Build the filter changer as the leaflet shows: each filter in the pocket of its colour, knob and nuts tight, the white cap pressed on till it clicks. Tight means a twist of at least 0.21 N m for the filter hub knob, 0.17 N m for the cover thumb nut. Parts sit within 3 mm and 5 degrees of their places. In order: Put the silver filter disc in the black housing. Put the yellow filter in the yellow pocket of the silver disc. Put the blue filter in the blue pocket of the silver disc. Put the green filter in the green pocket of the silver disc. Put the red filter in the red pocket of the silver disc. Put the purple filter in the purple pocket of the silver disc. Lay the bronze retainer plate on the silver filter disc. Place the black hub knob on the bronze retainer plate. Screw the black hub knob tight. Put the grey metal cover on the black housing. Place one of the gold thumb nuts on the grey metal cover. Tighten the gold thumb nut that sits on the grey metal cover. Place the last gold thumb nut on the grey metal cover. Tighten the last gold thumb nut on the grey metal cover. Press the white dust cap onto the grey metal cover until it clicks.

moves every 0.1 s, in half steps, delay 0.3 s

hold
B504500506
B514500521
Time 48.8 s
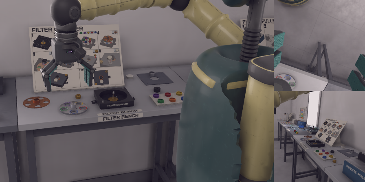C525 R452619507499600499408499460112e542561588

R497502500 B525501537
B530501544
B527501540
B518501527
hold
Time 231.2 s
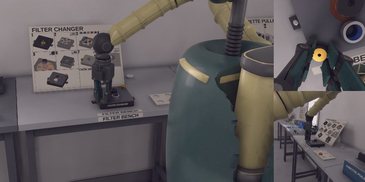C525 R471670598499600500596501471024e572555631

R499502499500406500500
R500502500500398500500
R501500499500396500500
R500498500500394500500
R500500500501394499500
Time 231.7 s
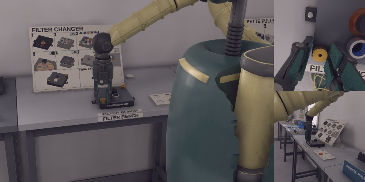C525 R471670598499600500594501534031e575563636

R500502500501396499500
R499500499500396500500e507542519
R500500500499394499500
R500500500499394499500
R499500499500394500500
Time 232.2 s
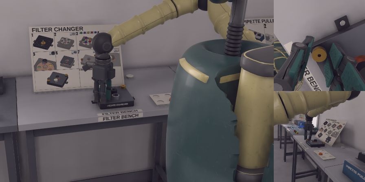C525 R471670598499600501523500597031e577573642

R501500499500394500500
R500500500500396500500
R500502500500396500500
R499502499500396500500e503532511
R500500500501400499500
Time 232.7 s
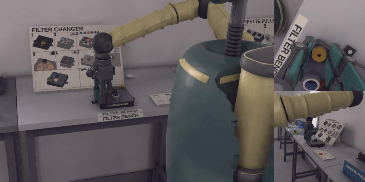C525 R471669598499600500430499572031e578582645

R500500500501400499500
R499500499500400500500
R500500500500400500500
R500500500500400500500e502526507
R500500500501408499484
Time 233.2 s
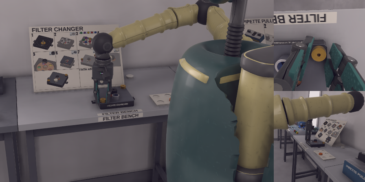C525 R471670598499600500401499483031e579588648

R500500500501450499500
R500500497500500500500
R500500497500548500500
R500500497500584500500
R499500499500598500492e500486497
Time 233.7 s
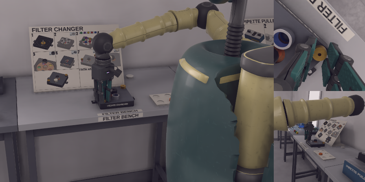C525 R471670598499600501426500433022e579592649

R499500499499600501500
R499500499499604501500
R499500499500606500500
R499500499501606501500
R499500499501604501500
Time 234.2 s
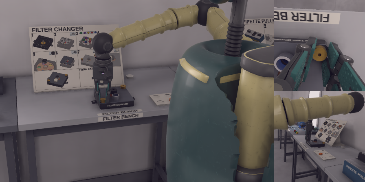C525 R471670598499600500401499514021e579587647

R499500499500606503500e497478492
R499500499500608503500
R497500500501604501500
R497500500500606500500
R497498500501606501500
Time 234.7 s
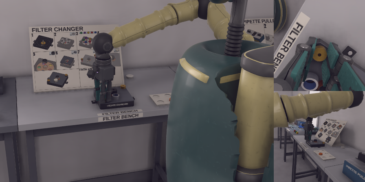C525 R471670598499600500467499594021e578580645

R497498500501606501500
R497498500501598501500
R497498500501572501500e497480489
R497498500501542501500
R497498500501518501500
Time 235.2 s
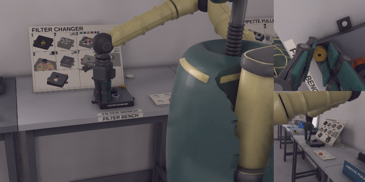C525 R471670598500600500551500586021e576570641

hold
hold
R497498500500514500500
R497498500500528500500
R497498500501532501500
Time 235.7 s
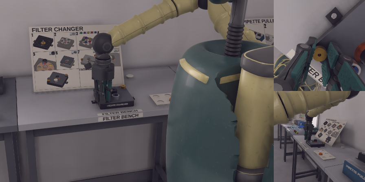C525 R471670598499600500567500574021e576569640

R499498501501532501500
R499498501500534500500
R499498501500534500500
R499498501501532501500
R499498501501532501500
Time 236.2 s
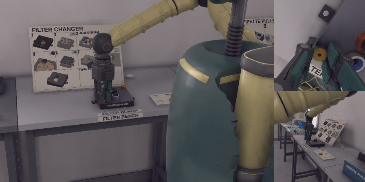C525 R471670598500600500588500548021e575566638

R499498501501534501500
R499498501500534500500
R499498501500532500500
R499498501501532501500
R499498501501534501500
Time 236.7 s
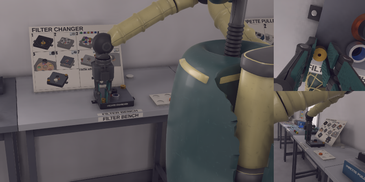C525 R471670598499600500598501518021e574562636

R499498501500534500500
R499498501500534500500
R499498501501532501500
R499498501501524501500
R499498501500516500500
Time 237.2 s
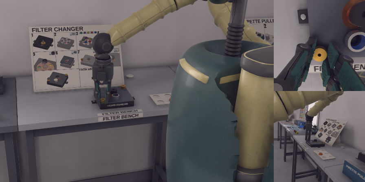C525 R471670598499600500599501490021e573558633

R499498501500512500500
R500498500500512500500
R500498500500512500500e499498499
R500498500500512500500
R500498500500512500500
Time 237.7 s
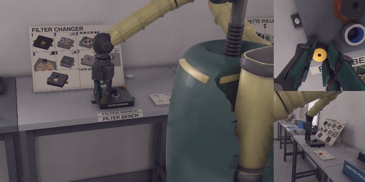C525 R471670598499600500596501473021e573556632

R500498500501512499500
R500498500501512499500
R500500500500498500500
hold
hold
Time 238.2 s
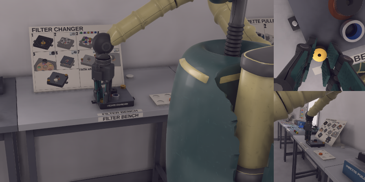C525 R471670598500600500594501465021e572555631

hold
R500500500500500500500
R500500500500500500514
R500498500500500500510
hold
hold
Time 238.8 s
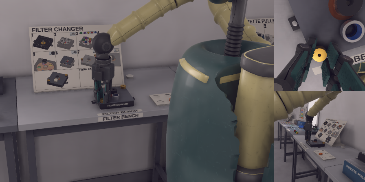C525 R471670598499600500594501467028e573556631

R499494499
R500480500
R503466503500498500521
R514460521500478500500
R528464541503454500500
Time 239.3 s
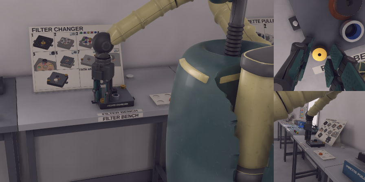C525 R471668598499600500594501467031e573555631

R540478560503438500500
R544490567504430498500
R547498573504428498500
R549500571504426501500
R550502573504426501500
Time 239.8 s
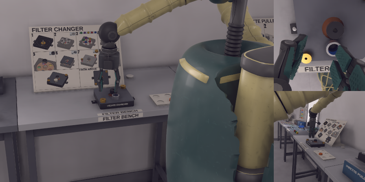C525 R479660610499600502599501510052e588557637

R547500573504426501500
R546500574504424501500e579544526
R546500571503426503500e579546523
R545500573503426503500e577544519
R543500574503426503500
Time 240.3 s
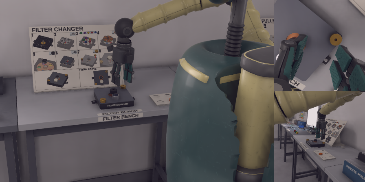C525 R493660632494600504564500577052e609568645

R542500576502426504500
R539500579500424506500
R534502579500426506500
R527502581500426506500
R515500584499424504500
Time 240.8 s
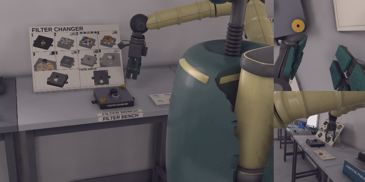C525 R504660651489599501506500600052e629580649

R506500586499424504500
R489500584499424504500
R477502579499428504500
R467506570500444503500
R465512557500462503500
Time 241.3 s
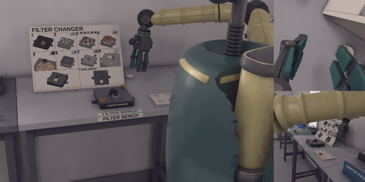C525 R506660677487599489434500576052e631590652

R475520534500480500500
R486528509
R494520497
hold
hold
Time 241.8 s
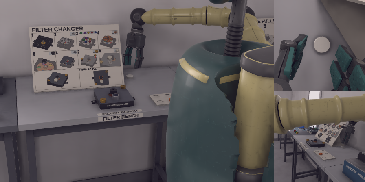C525 R501665687490598485418500557052e619596654

hold
R499500499
R497506500
R494520500
R493534499501498501500
R494540497
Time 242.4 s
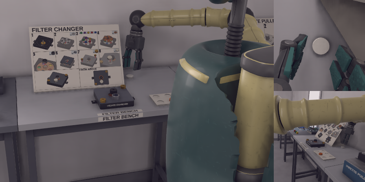C525 R500666687489598486418499557052e619596654

R496536496e499524504
R494526495
R496516496
R500506497
hold
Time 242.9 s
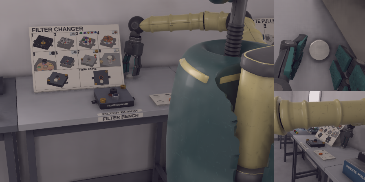C525 R498675686489598486418499557053e618601655

hold
R500500500500500500468
hold
R499498499
hold
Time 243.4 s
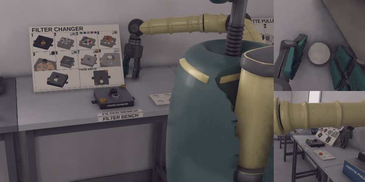C525 R499676686489598486418498557052e618602655

hold
R500500500
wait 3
R501482501
R504464504500502500500
R507444507500508500500
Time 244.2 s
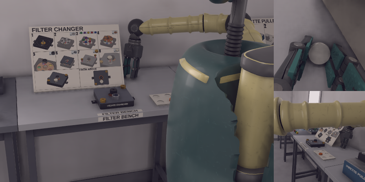C525 R498676686489598486418498557035e618602655

R510436501500520500500
R516442471499544499500
R517458437499564499500
R514476416500572500500
R508490408500574500500
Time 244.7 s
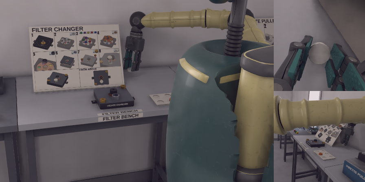C525 R501663685487598488429499571035e623594654

R500500408499572499500
R491500408499570499500
R484498410499570499500e490464491
R479498410500570500500
R474500412500570500500
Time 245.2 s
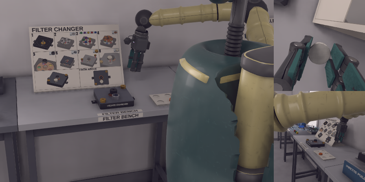C525 R503660663482598498483499598035e631583650

R472500415499570501500
R469498415499570501500
R469498412500572500500
R466500412500572500500
R463498410500574500500e411452473
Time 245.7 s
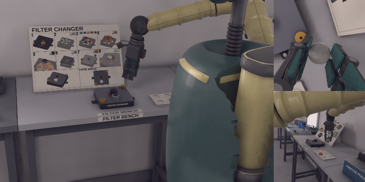C525 R496660637484598510553500585035e620570646

R464498411500572500500
R466500421500556500500
R473504435499536501500
R482512454499518501500
R490516475
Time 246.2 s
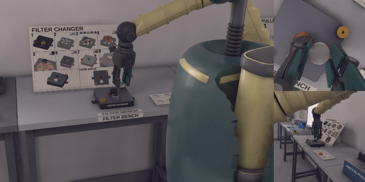C525 R486660614493598517593500537035e596557639

R495510487
R498502496500500500500
R500498500
hold
hold
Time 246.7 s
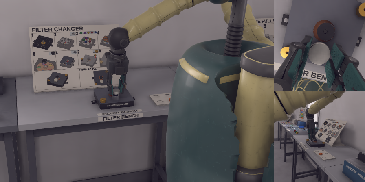C525 R484663607494598517596501529035e589556637

hold
R500502500
R500506500
R501508499
R501508499
R500508500
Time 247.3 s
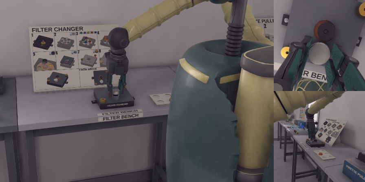C525 R484663607494598517596501529035e589556637

R500510500
R499510499
R499508499
R500510500
R500512500
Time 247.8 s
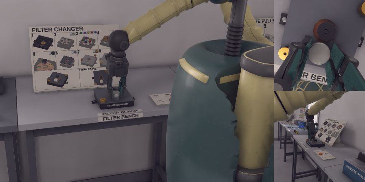C525 R484666607494598517596501529035e588557637

R500516500499500501500
R499516499
R499510499
R499514499
hold
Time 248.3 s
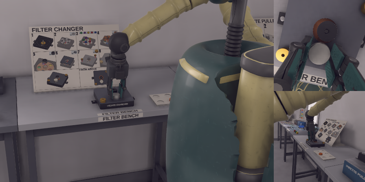C525 R484668607494598517596501529035e588558637

hold
R499508499
R499502499500500500515
hold
R499500499
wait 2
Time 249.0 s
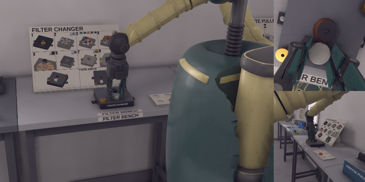C525 R484668607494598517596500529050e587558637

hold
R499494501
R500480500
R500464500500500500540
R497446506500500500540e522484496
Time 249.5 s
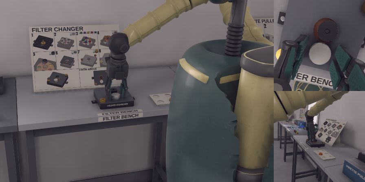C525 R484667607494598517596501529050e588558637

R495432514500500500540e528482496
R491432527500500500534
R488440537
R488454537
R490468529
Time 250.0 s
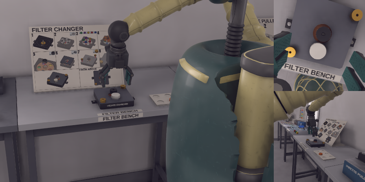C525 R483653610494598517596501529107e593553636

R495486514
hold
R500500500
hold
hold
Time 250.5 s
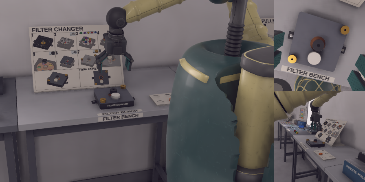C525 R481645616494598517596501529112e595552635

hold
hold
hold
hold
hold
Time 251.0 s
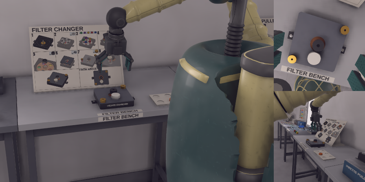C525 R481645616494598517596501529112e596552635

hold
